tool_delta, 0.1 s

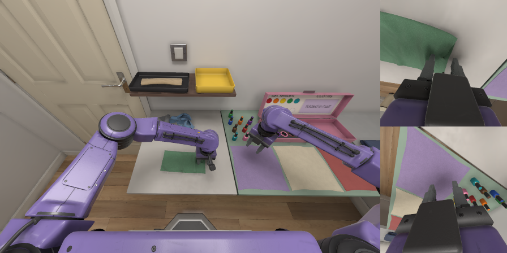R 310 536 320, 0 100 0, -64 0 76, 43. L 72 654 299, -4 100 0, 100 4 0, 42. Base. Head 0 50. Camera 679, 0 77 64, 100 0 0

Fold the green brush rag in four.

R500500500 L500500502500500500500 B500500500
